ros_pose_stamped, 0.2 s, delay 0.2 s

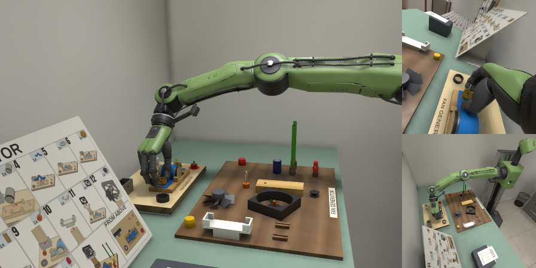R 342 -731 58, 1 12 -99, 100 -5 0, 32, tips 15 23 124, 24 70 125, 6 70 125, -10 40 65. Base. Camera 1083 -176 428, -83 -48 -27, -49 87 -3
pose: {position: {x: 0.3422, y: -0.7305, z: 0.0580}, orientation: {x: -0.723, y: -0.688, z: -0.045, w: 0.039}}
gripper: {position: 0.0321}
thumb: {thumb_x: 0.0146, thumb_y: 0.0231, thumb_z: 0.1241}
index: {index_x: 0.0236, index_y: 0.0704, index_z: 0.1252}
middle: {middle_x: 0.0061, middle_y: 0.0701, middle_z: 0.1254}
ring: {ring_x: -0.0102, ring_y: 0.0397, ring_z: 0.0647}
base: {forward: 0.0000, left: 0.0000, turn_left: 0.000}

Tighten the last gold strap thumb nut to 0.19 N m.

pose: {position: {x: 0.3416, y: -0.7294, z: 0.0576}, orientation: {x: -0.547, y: -0.835, z: 0.035, w: -0.057}}
gripper: {position: 0.0323}
thumb: {thumb_x: 0.0148, thumb_y: 0.0227, thumb_z: 0.1241}
index: {index_x: 0.0236, index_y: 0.0705, index_z: 0.1252}
middle: {middle_x: 0.0061, middle_y: 0.0703, middle_z: 0.1254}
ring: {ring_x: -0.0102, ring_y: 0.0399, ring_z: 0.0653}
